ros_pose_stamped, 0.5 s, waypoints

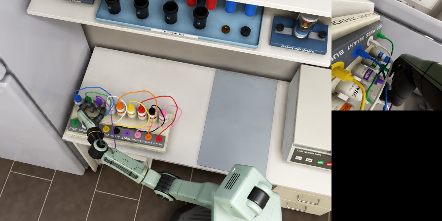R 564 610 909, 93 -29 -23, 30 95 1, 10, tips 23 36 129, 23 78 131, 8 52 90, -13 48 80. Base. Camera -177 210 2530, 41 4 -91, 6 -100 -2
pose: {position: {x: 0.5636, y: 0.6098, z: 0.9094}, orientation: {x: 0.119, y: 0.775, z: -0.091, w: 0.614}}
gripper: {position: 0.0097}
thumb: {thumb_x: 0.0225, thumb_y: 0.0362, thumb_z: 0.1288}
index: {index_x: 0.0234, index_y: 0.0780, index_z: 0.1312}
middle: {middle_x: 0.0082, middle_y: 0.0520, middle_z: 0.0898}
ring: {ring_x: -0.0135, ring_y: 0.0482, ring_z: 0.0799}
base: {forward: 0.0000, left: 0.0000, turn_left: 0.000}

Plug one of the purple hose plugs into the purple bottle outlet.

pose: {position: {x: 0.5500, y: 0.6120, z: 0.9118}, orientation: {x: 0.120, y: 0.775, z: -0.091, w: 0.614}}
gripper: {position: 0.0253}
thumb: {thumb_x: 0.0219, thumb_y: 0.0239, thumb_z: 0.1293}
index: {index_x: 0.0217, index_y: 0.0887, index_z: 0.1307}
middle: {middle_x: 0.0082, middle_y: 0.0520, middle_z: 0.0899}
ring: {ring_x: -0.0135, ring_y: 0.0482, ring_z: 0.0800}
base: {forward: -0.0001, left: 0.0000, turn_left: 0.000}
